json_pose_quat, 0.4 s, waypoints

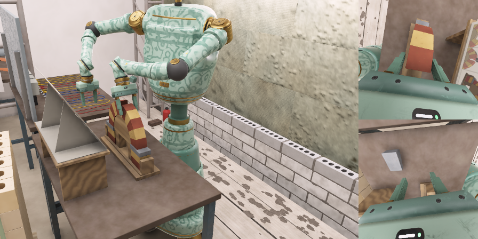R 297 -400 181, -1 0 -100, -96 27 1, 59. L 397 -19 253, 17 37 -91, 91 -40 0, 65. Base. Camera 1362 877 800, -77 -49 -41, -55 84 2
{"right": {"position": [0.297, -0.400, 0.181], "rotation": [0.002, 0.606, -0.795, -0.004], "gripper": 0.059}, "left": {"position": [0.397, -0.019, 0.253], "rotation": [0.112, -0.820, -0.534, -0.174], "gripper": 0.065}, "base": [0.000, 0.000, 0.000]}

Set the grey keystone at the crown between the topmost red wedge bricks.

{"right": {"position": [0.300, -0.404, 0.176], "rotation": [-0.008, 0.545, -0.838, -0.008]}, "left": {"position": [0.392, -0.028, 0.276], "rotation": [0.112, -0.820, -0.534, -0.175]}}
